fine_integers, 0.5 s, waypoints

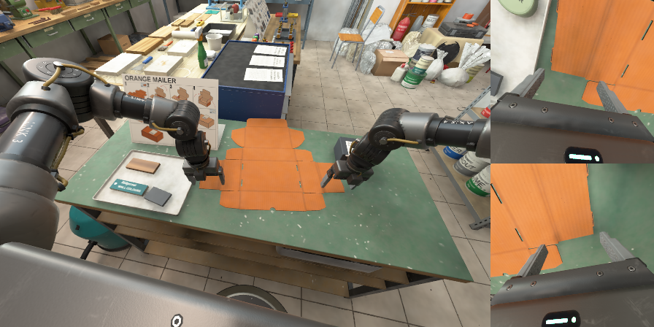R 571 -240 48, 6 7 -100, 18 -98 -6, 100. L 486 234 50, 8 -5 -100, 18 -98 6, 100. Base. Head 12 50. Camera 124 16 630, 63 13 -77, 21 -98 0
57140,-23954,4840,-30608,-2738,-1008,10000,48577,23447,5030,30734,2804,1188,10000,0,0,0,2093,8737

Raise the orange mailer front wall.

57217,-24112,4678,-30606,-2729,-988,10000,48793,23349,4853,30746,2807,1159,10000,19,0,-1,2096,8735
